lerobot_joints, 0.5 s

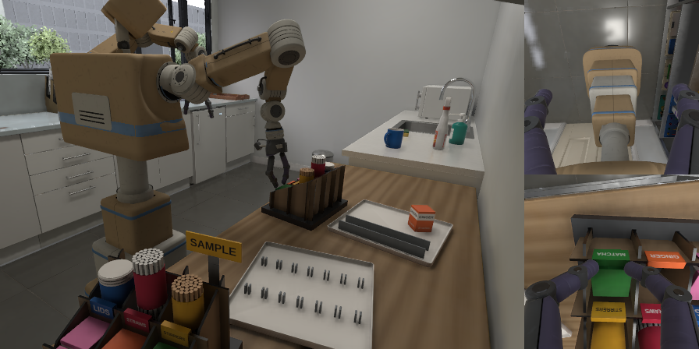R joints -24 118 -2 135 -61 -6 148, 213 -487 941, -3 -18 -98, 99 -13 -1, 27, tips 0 -22 146, 0 21 146. L joints 131 -13 -108 79 -70 43 -87, 349 -5 1112, 0 0 -100, 0 -100 0, 126, tips 0 75 146, 0 -74 147. Torso joints 542. Base. Camera -682 -960 1309, 81 49 -32, 53 -85 3
{"right_j1.pos": -24.2, "right_j2.pos": 118.0, "right_j3.pos": -2.0, "right_j4.pos": 135.0, "right_j5.pos": -60.8, "right_j6.pos": -6.4, "right_j7.pos": 148.5, "right_grip.pos": 21, "right_thumb_x.pos": 0.0, "right_thumb_y.pos": -22.1, "right_thumb_z.pos": 145.9, "right_index_x.pos": 0.0, "right_index_y.pos": 21.5, "right_index_z.pos": 146.4, "left_j1.pos": 130.8, "left_j2.pos": -12.6, "left_j3.pos": -107.8, "left_j4.pos": 79.2, "left_j5.pos": -70.4, "left_j6.pos": 43.3, "left_j7.pos": -86.8, "left_grip.pos": 100, "left_thumb_x.pos": 0.0, "left_thumb_y.pos": 74.6, "left_thumb_z.pos": 146.0, "left_index_x.pos": 0.0, "left_index_y.pos": -74.0, "left_index_z.pos": 146.6, "t1.pos": 542.3, "forward.pos": 0.0, "left.pos": 0.0, "turn_left.pos": 0.0}

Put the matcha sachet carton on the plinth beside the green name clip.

{"right_j1.pos": -22.3, "right_j2.pos": 117.1, "right_j3.pos": -3.9, "right_j4.pos": 134.2, "right_j5.pos": -61.1, "right_j6.pos": -6.4, "right_j7.pos": 146.5, "right_grip.pos": 21, "right_thumb_x.pos": 0.0, "right_thumb_y.pos": -21.8, "right_thumb_z.pos": 145.8, "right_index_x.pos": 0.0, "right_index_y.pos": 22.0, "right_index_z.pos": 146.9, "left_j1.pos": 130.8, "left_j2.pos": -12.6, "left_j3.pos": -107.9, "left_j4.pos": 79.2, "left_j5.pos": -70.4, "left_j6.pos": 43.3, "left_j7.pos": -86.8, "left_grip.pos": 100, "left_thumb_x.pos": 0.0, "left_thumb_y.pos": 74.6, "left_thumb_z.pos": 146.0, "left_index_x.pos": 0.0, "left_index_y.pos": -74.0, "left_index_z.pos": 146.6, "t1.pos": 542.4, "forward.pos": -0.1, "left.pos": 0.1, "turn_left.pos": 0.0}
